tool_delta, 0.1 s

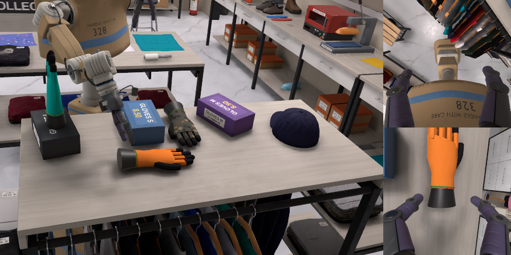R -130 654 1023, 42 85 -31, 32 -46 -83, 88, tips 0 -53 146, 0 52 147. L -151 470 1655, 0 100 0, -44 0 -90, 126, tips 0 75 146, 0 -74 147. Camera 747, 5 50 86, 99 -10 0

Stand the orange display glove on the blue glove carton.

R500495502501500501501t500500500i500500500 L500500500
